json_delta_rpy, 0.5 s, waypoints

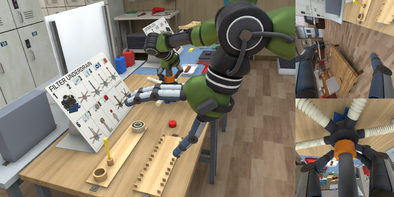R 445 -499 118, 13 -46 -88, 97 25 2, 45, tips 0 -32 145, 12 31 147, -12 30 147. L 356 224 316, 83 1 -56, -56 0 -83, 126, tips 0 75 145, 12 -74 147, -12 -74 147. Base. Camera 257 630 590, 24 -86 -45, -97 -22 -10

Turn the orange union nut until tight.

{"right": {"position": {"x": 0.2, "y": 1.1, "z": 0.8}, "rotation": {"roll": -0.1, "pitch": 0.6, "yaw": -23.1}, "grip": 0.24, "thumb": {"thumb_x": 0.0, "thumb_y": 19.1, "thumb_z": -5.9}, "index": {"index_x": 0.0, "index_y": -15.6, "index_z": -3.4}, "middle": {"middle_x": 0.0, "middle_y": -13.8, "middle_z": -3.7}}, "left": {"position": {"x": 0.6, "y": -0.5, "z": -0.1}, "index": {"index_x": 0.0, "index_y": -0.1, "index_z": 0.0}, "middle": {"middle_x": 0.0, "middle_y": -0.1, "middle_z": 0.0}}, "base": {"forward": 0.0, "left": -0.1, "turn_left": 0.0}}
